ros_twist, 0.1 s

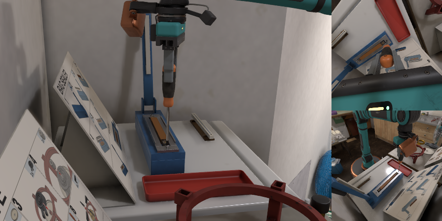R 683 -194 252, 0 0 -100, 51 86 0, 31. Camera 975 570 429, -33 -89 -31, -94 34 2

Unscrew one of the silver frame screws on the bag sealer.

twist: {linear: {x: 0.007, y: 0.001, z: 0.000}, angular: {x: 0.00, y: 0.01, z: 2.05}}
gripper: {position: 0.022}
